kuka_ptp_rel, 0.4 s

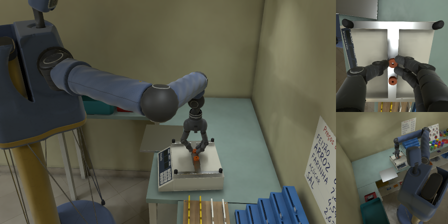R joints 105 70 -117 118 -76 -2 165, 602 -480 130, 1 0 -100, 88 -47 1, 12, tips 0 -19 176, 15 16 177, -15 16 177. Torso joints 744. Base. Camera -79 -1553 1048, 39 78 -49, 89 -45 -1

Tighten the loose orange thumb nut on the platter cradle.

PTP_REL {A1 -0.06, A2 -0.35, A3 -0.02, A4 -0.06, A5 -0.26, A6 -0.12, A7 -0.42}
GRIP(12.1)
SET_thumb({thumb_x 0.0, thumb_y -4.4, thumb_z 0.2})
SET_index({index_x 0.0, index_y 2.9, index_z 0.4})
SET_middle({middle_x 0.0, middle_y 1.6, middle_z -0.1})
